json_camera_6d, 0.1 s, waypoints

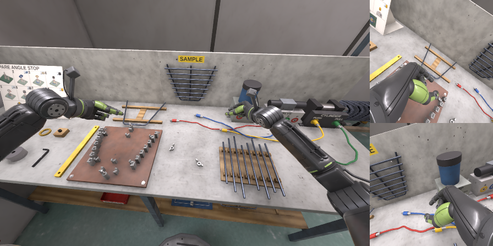R 223 -59 678, -63 17 76, 57 -57 59, 14, tips 15 26 124, 15 67 126, 7 43 74, -10 40 66, -21 39 59. L -276 -45 562, 73 23 64, 60 24 -77, 15, tips 15 -26 124, 15 -68 125, 6 -43 74, -10 -41 66, -22 -39 59. Base. Camera 552, 0 -73 -69
{"right": {"position": [0.223, -0.059, 0.678], "rotation": [-0.531, -0.807, -0.260, 0.570, -0.567, 0.594], "gripper": 0.014, "thumb": [0.015, 0.026, 0.124], "index": [0.015, 0.067, 0.126], "middle": [0.007, 0.043, 0.074], "ring": [-0.010, 0.040, 0.066], "little": [-0.021, 0.039, 0.059]}, "left": {"position": [-0.276, -0.045, 0.562], "rotation": [0.335, -0.942, -0.038, 0.595, 0.242, -0.766], "gripper": 0.015, "thumb": [0.015, -0.026, 0.124], "index": [0.015, -0.068, 0.125], "middle": [0.006, -0.043, 0.074], "ring": [-0.010, -0.041, 0.066], "little": [-0.022, -0.039, 0.059]}, "base": [0.000, 0.000, 0.000]}

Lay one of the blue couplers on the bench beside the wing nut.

{"right": {"position": [0.224, -0.059, 0.678], "rotation": [-0.527, -0.808, -0.263, 0.570, -0.565, 0.596], "gripper": 0.014, "thumb": [0.015, 0.026, 0.124], "index": [0.015, 0.067, 0.126], "middle": [0.007, 0.043, 0.074], "ring": [-0.010, 0.040, 0.066], "little": [-0.022, 0.039, 0.058]}, "left": {"position": [-0.275, -0.045, 0.562], "rotation": [0.329, -0.944, -0.030, 0.607, 0.236, -0.759], "gripper": 0.015, "thumb": [0.015, -0.026, 0.124], "index": [0.015, -0.068, 0.125], "middle": [0.007, -0.044, 0.073], "ring": [-0.010, -0.040, 0.065], "little": [-0.021, -0.040, 0.059]}, "base": [-0.001, 0.028, 0.000]}
